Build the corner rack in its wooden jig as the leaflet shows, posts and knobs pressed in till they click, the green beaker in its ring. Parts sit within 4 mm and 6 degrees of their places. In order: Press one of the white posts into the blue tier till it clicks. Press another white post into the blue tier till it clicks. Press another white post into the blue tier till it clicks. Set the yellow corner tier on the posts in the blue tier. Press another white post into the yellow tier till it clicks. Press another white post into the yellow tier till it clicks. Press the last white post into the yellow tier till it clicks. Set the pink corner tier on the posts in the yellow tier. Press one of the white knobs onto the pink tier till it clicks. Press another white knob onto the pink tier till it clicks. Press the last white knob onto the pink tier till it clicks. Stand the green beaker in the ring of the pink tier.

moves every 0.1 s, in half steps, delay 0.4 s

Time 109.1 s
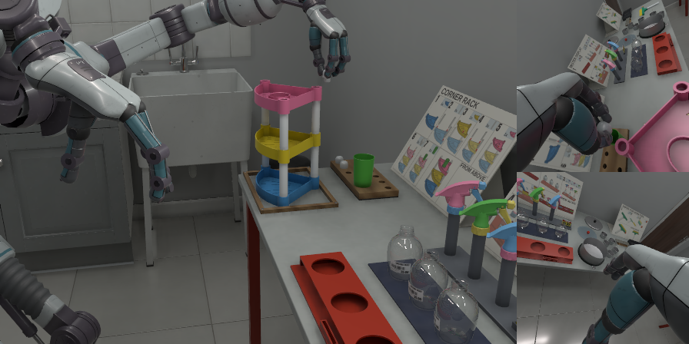C521 R453568422500600500594500466119t521486652i530630654m506630655e354581373 L542568620501600500436500577014t521461653i534428655m508426654e434548693

L423494423
L438504436
L457516455
L479524478
L493526493
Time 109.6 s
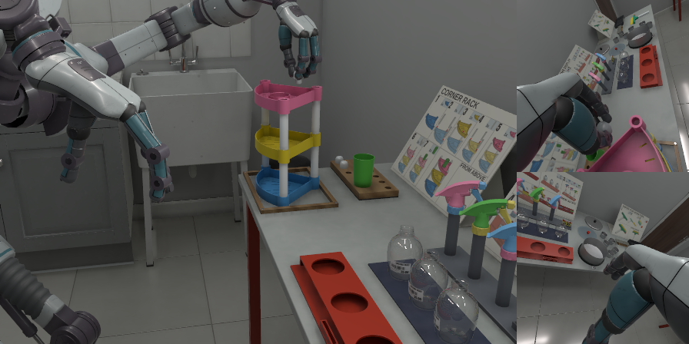C521 R453568422500600500594500466119t521486652i530630654m506630655e354581373 L523566602501600501436500577014t521461653i534428655m508426654e431549695

L500520500
L500514500499502502500
L500506500
hold
hold
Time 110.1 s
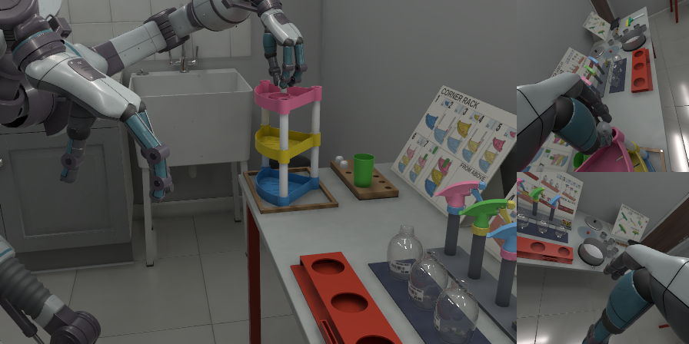C521 R453568422500600500594500466119t521486652i530630654m506630655e354581373 L515570594501600500436500577014t521461653i534428655m508426654e430551696

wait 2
L503502499
L504504498
L501508498
L500512500
L500512500
L500512500
